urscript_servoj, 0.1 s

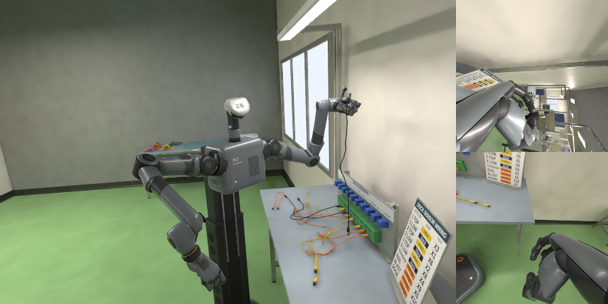R joints 15 106 -40 106 123 -47 -16, 424 -450 194, -38 17 -91, 89 34 -31, 12, tips 18 26 107, 26 66 109, 6 44 75, -13 40 67. L joints 17 62 47 120 104 -68 125, 473 348 748, 34 -87 36, -86 -13 49, 1, tips 16 -33 107, 25 -56 110, 6 -44 64, -13 -42 57. Torso joints 811. Base. Camera 1200 -887 849, -79 57 -22, 60 79 -9
servoj([0.2630, 1.8471, -0.6913, 1.8554, 2.1491, -0.8219, -0.2760]) # right
rq_move(223) # right
set_thumb([0.018, 0.026, 0.107]) # right
set_index([0.026, 0.066, 0.109]) # right
set_middle([0.006, 0.044, 0.075]) # right
set_ring([-0.013, 0.040, 0.067]) # right
servoj([0.2927, 1.0894, 0.8257, 2.1016, 1.8091, -1.1894, 2.1746]) # left
rq_move(253) # left
set_thumb([0.016, -0.033, 0.107]) # left
set_index([0.025, -0.056, 0.110]) # left
set_middle([0.006, -0.044, 0.064]) # left
set_ring([-0.013, -0.042, 0.057]) # left
set_torso([0.811])
set_base([0.000, 0.000, 0.0000])

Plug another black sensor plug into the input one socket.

rq_move(222) # right
set_index([0.026, 0.067, 0.109]) # right
set_middle([0.006, 0.044, 0.074]) # right
set_ring([-0.013, 0.040, 0.068]) # right
rq_move(255) # left
set_thumb([0.019, -0.044, 0.102]) # left
set_index([0.024, -0.044, 0.102]) # left
set_ring([-0.013, -0.041, 0.057]) # left
set_base([0.000, 0.000, -0.0004])
